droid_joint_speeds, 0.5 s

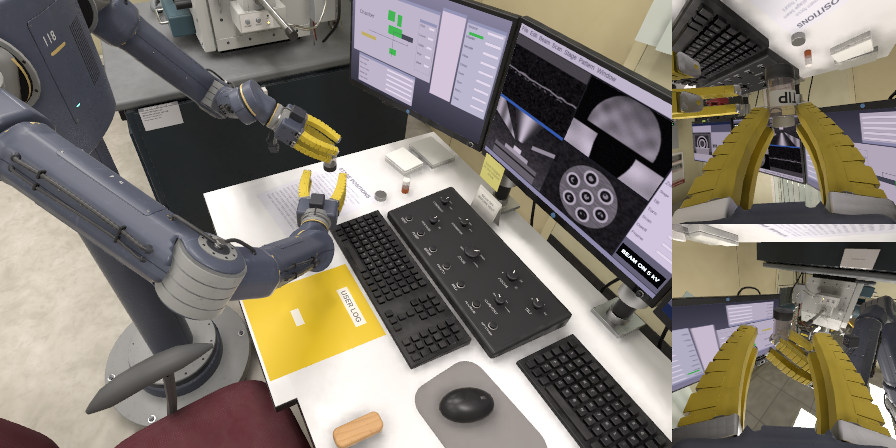R joints 68 33 -115 86 -124 -47 -147, 580 4 899, 17 99 0, -99 17 0, 68. L joints 29 22 -50 123 24 -98 78, 607 73 939, 85 -13 -52, 15 99 0, 30. Camera 565 -848 1616, 3 69 -72, 100 -5 0

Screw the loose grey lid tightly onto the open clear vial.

[0.00, 0.00, 0.00, 0.00, 0.00, 0.00, 0.00, 0.39, 0.00, -0.28, -0.10, -0.07, -0.10, -0.18, 0.04, 1.00]
